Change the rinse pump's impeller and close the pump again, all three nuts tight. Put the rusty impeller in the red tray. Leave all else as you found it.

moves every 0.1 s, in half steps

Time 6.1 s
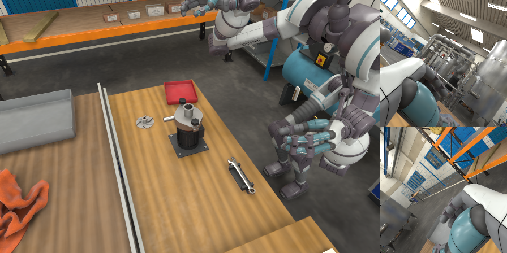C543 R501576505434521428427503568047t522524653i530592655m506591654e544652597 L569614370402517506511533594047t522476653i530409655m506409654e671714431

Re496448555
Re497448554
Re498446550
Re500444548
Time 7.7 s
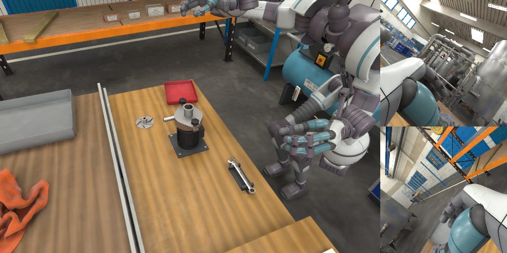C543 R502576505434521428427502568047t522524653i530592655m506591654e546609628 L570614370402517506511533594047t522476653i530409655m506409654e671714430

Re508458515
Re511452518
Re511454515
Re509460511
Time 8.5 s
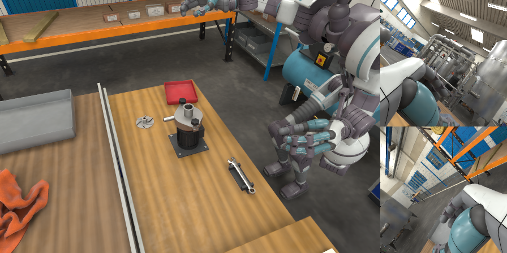C543 R501576505434520428427503568047t522524653i530592655m506591654e550591633 L569614370402517506511533594047t522476653i530409655m506409654e671714431

Re510464507
Re510464507
R500500500e512458505
R499516489508502491500e495462485
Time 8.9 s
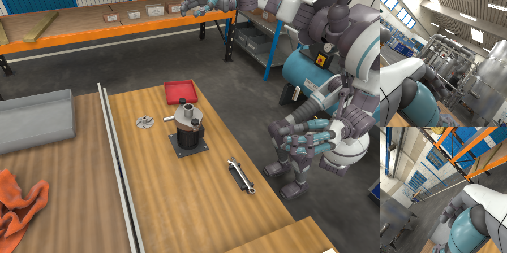C543 R501576504434520428427503568047t522524653i530592655m506591654e552583635 L569614370402517506511533594047t522476653i530409655m506409654e671714430

R497536470520504478500e471470455
R492560447532506464500e449466425
R486578431540508455500e438460393
R485588422547508451500e435456372
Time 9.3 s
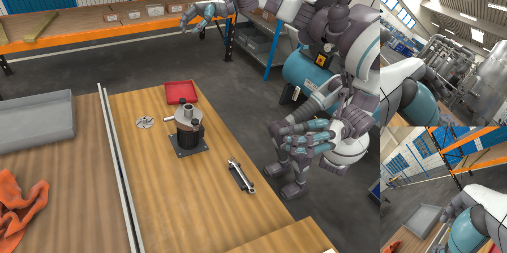C543 R500592494441554439431506572047t521524653i530592655m506591654e544576620 L569614370402517506511533594047t522476653i530409655m506409654e671714431

R486588420548508449500e443448363
R486590423548510449500e448462354
R486590423545510449500e457470351
R483594420547508448500e473448344
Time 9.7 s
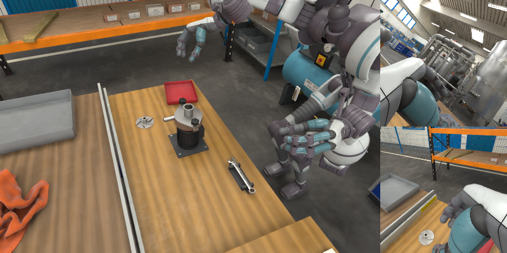C543 R498613478465588467438505578047t521524653i530592655m506591654e533568590 L569614370402517506511533594047t522476653i530409655m506409654e671714430

R482594422545508449500e486446336
R485590427544508454500e494460336
R487586434542508457500e504468340
R488572454527506470500e512470379
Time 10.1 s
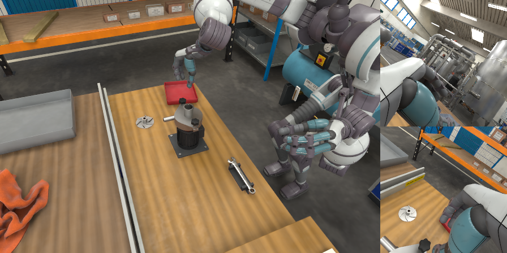C543 R496632464497600497443500582047t521524653i530592655m506591654e531559556 L569614370402517506511533594047t522476653i530409655m506409654e671714430

R493560478512502487500e512478430
R497552497503500497500e504496471
R500546503e498508490
R501536501
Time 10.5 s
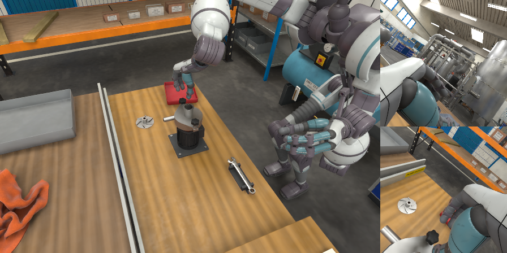C543 R496643463501600500443500582047t521524653i530592655m506591654e532558546 L570614370402517506511533594047t522476653i530409655m506409654e671714431

R499514499
hold
hold
hold
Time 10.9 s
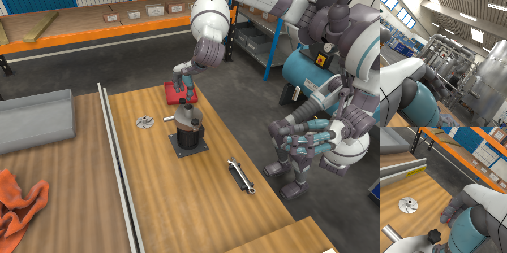C543 R496644463500600500443500582047t521524653i530592655m506591654e532558546 L570614370402517506511533594047t522476653i530409655m506409654e671714430

hold
R492514500t500503500i500496500m500498500
R486524501t500501500i500498500m500499500
R489532501t500506499i500495499m500498499
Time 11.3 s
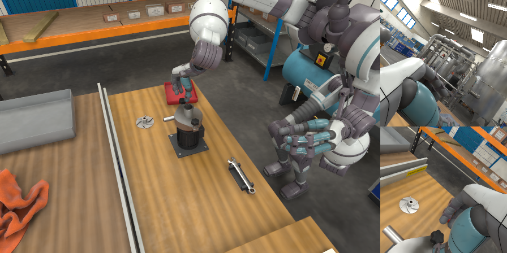C543 R494647463500600500443500582043t522526653i530589655m506590654e531560546 L570614370402517506511533594047t522476653i530409655m506409654e671714431

R497532500t500501500i500497500m500499500
R501532499i500499500m499500500
R501528499t500506499i500495499m500498500
R500518500t500501500i500498500m500499500
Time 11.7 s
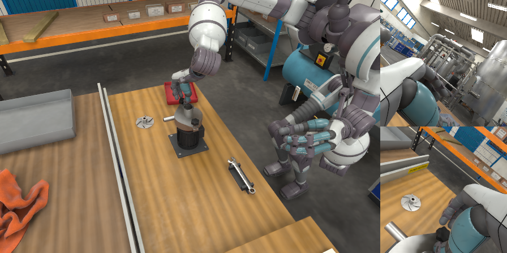C543 R494653463500600500443500582035t521532652i530585654m506589654e530564545 L570614370402517506511533594047t522476653i530409655m506409654e671714430

R500510500500498500500t500502500i500495500m500496500
R500502500t500501501m500496501
Rt500502501i500495500m500496500
Rt500503500i500495500m500495500
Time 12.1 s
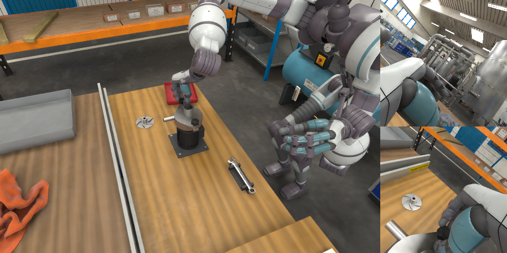C543 R494654463500600500443500582029t521533653i530581655m506584655e530564546 L569614370402517506511533594047t522476653i530409655m506409654e671714431

R500500500500494500500t500504500i500495500m500494500e503490500
R500500500500460500500t500505500i501500500e503482527
R501500499500426500500t500501500i500501500m500495500
R504500501500408500500t500502499i500496499m500499499e502482582
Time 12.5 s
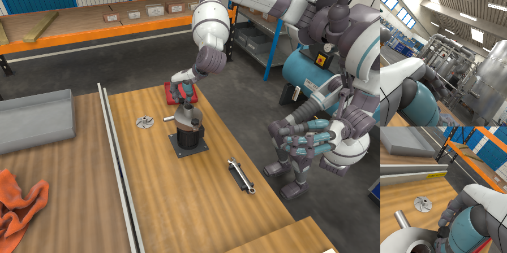C543 R494654462500600500423500564023t522536653i530580655m506579655e530562551 L569614369402517506511533594047t522476653i530409655m506409654e671714430

R503500503499404499500t500510497i499490497m500496498
R503500500499402499500t501519494i500485495m501494497e504496600
R503500500499402499500t501523493i500484495m501493497
R503500503499404499500e508510604
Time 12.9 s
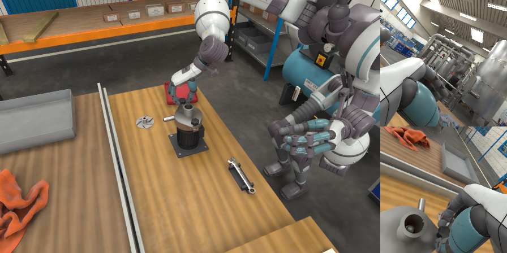C543 R494654463500600501400500491020t521537653i531577654m506578654e531560570 L569614370402517506511533594047t522476653i530409655m506409654e671714430

R503500503497404497500
R503500503497410497500e510520584
R502502504499418499500e512508562
R502502504500426497500e511500542
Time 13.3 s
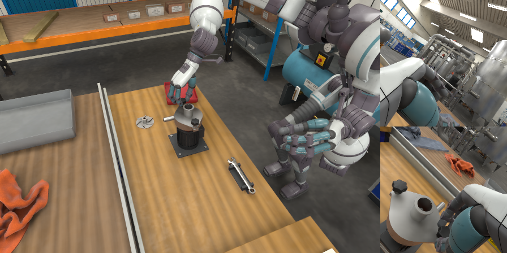C543 R495653463499600501425500434020t521538653i531577654m506578654e533563586 L569614370402517506511533594047t522476653i530409655m506409654e671714430

R502502504498434496500
R500502503498440496500
R500502503497448497500e498526523
R499502501499470499500
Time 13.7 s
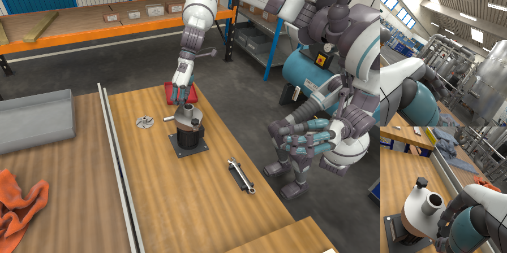C543 R495653463500600500454500411020t521538653i531577654m506578654e534566592 L569614370402517506511533594047t522476653i530409655m506409654e671714430

hold
R500502500
hold
R494502500500504500500t502514496i499490497m500496499
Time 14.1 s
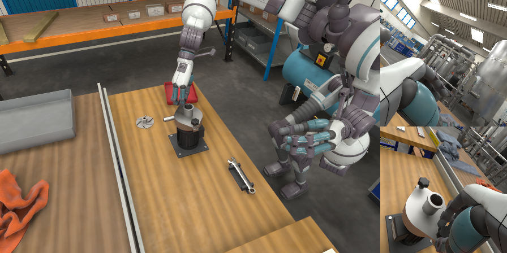C543 R495653463500600500457500410020t521537653i531577654m506578654e534567592 L569614370402517506511533594047t522476653i530409655m506409654e671714430

R476502497500518500500t500503499i500498499m500499499
R456500492500534500500t499500500i500501500m500501500
R448502486501540501500t497501499e490508472
R455504478501542501500t497506499i500503501m500503501
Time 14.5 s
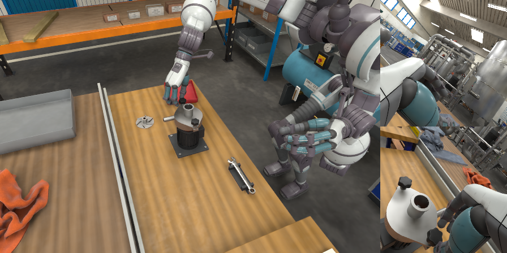C543 R488653462501600500438500421029t518529654i531578654m506579654e533566589 L570614370402517506511533594047t522476653i530409655m506409654e671714431

R470504473499542501500t501507499i500502500m500502500
R487498470500540503500t504504499i500504500m500504500
R503496473500540503500t506500500i500506500m500505501
R516498477500542503500t508498500i499505500e498480458
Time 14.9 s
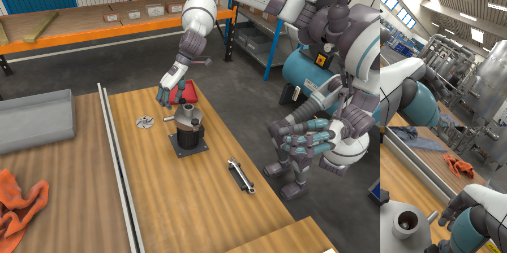C543 R484653457501600500418501442024t515538651i531583655m506583654e531566581 L569614370402517506511533594047t522476653i530409655m506409654e671714430

R526500489500542503500t510493501i499503500e500480465
R533502503500542503500t510489503m500501500e501482472
R532504518500542503500t507484504e502486483
R524504530501542501500t501483503e502488489
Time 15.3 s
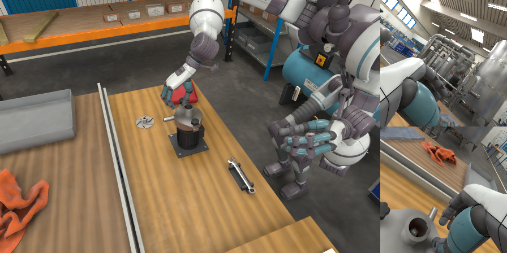C543 R490653457500600500406500465029t528535653i530585654m506585655e531562575 L570614369402517506511533594047t522476653i530409655m506409654e671714430

R512500538500542500500t497487502e504486496
R502500540500540500500t495493501
R492500536501532501500t495498500
R483500528501524501500t495501500
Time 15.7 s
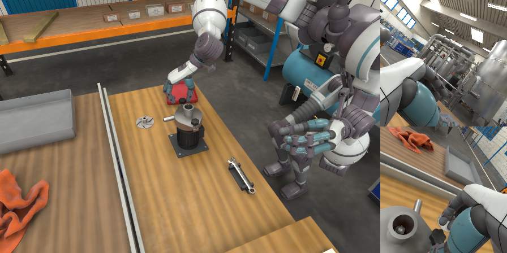C543 R491653465500600499400500492043t525522654i530585654m506585655e532560575 L569614370402517506511533594047t522476653i530409655m506409654e671714430

R475500518t496504499
R471500506t497507499
R470500495t498509499
R472500483t501511499e497498476
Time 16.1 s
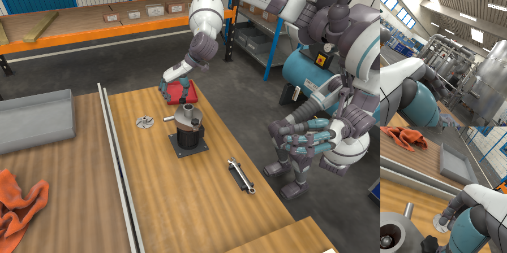C543 R485653467500600500400500498042t515522654i530585654m506585655e532561576 L570614370402517506511533594047t522476653i530409655m506409654e671714430

R480500471500500500500t504512499
R491500465t508511499
R507500463t511508500
R519502466t512501501
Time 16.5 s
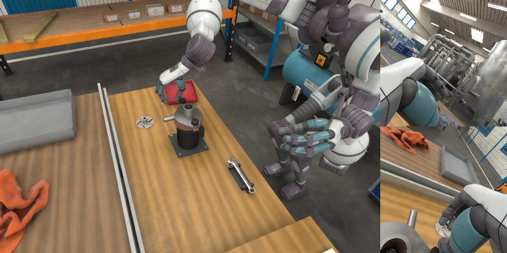C543 R483653462500600500400500498022t518542651i530585654m506585655e531561571 L569614370402517506511533594047t522476653i530409655m506409654e671714431

R530502476t511494502
R536504487t507488503
R534504501t502485503
R529502515t498484503e505490510
